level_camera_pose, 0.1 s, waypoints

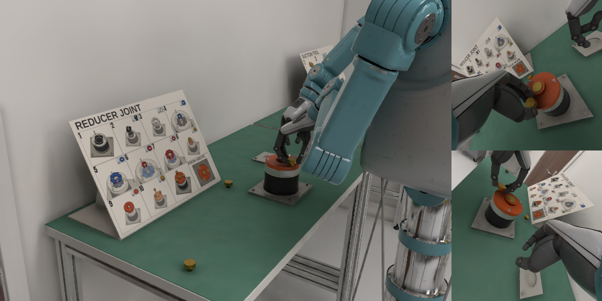R 227 484 1376, 0 100 0, -88 0 -47, 10, tips 16 29 124, 15 65 126, 7 43 74. L 197 468 1181, 0 100 0, 96 0 -27, 21, tips 15 -27 124, 24 -63 126, 6 -63 125. Base. Camera 589, 1 36 93, 100 -3 0
R557621594500600500412500453010t500500500i500500500m500500500 L549617545500600500596500473021t500500500i500500500m500500500 B500500500

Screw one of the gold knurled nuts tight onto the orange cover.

R557621594500600500412500453011t500499500i500501499 L549617545500600500585500447004t501490498i499503498m500503498
